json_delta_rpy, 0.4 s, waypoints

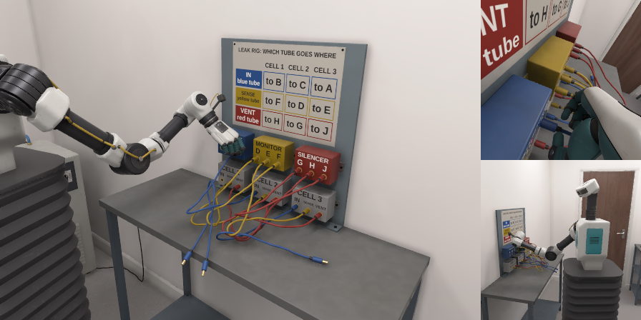R 547 -487 197, 33 -9 -94, -29 -96 -1, 11, tips 17 29 107, 17 66 108, 7 44 74, -10 40 66, -21 39 59. Base. Camera -557 -994 636, 86 37 -36, 40 -91 1

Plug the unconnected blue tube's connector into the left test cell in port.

{"arm": {"position": {"x": -26.2, "y": 6.7, "z": 18.6}, "rotation": {"roll": 5.7, "pitch": 2.7, "yaw": 24.1}, "grip": 0.12, "thumb": {"thumb_x": -0.1, "thumb_y": -0.4, "thumb_z": 0.2}, "index": {"index_x": -0.1, "index_y": -0.3, "index_z": -0.1}, "middle": {"middle_x": 0.0, "middle_y": 0.0, "middle_z": 0.2}, "ring": {"ring_x": 0.0, "ring_y": 0.4, "ring_z": -0.2}, "little": {"little_x": 0.6, "little_y": 0.2, "little_z": -0.2}}, "base": {"forward": 0.1, "left": 0.0, "turn_left": 0.0}}
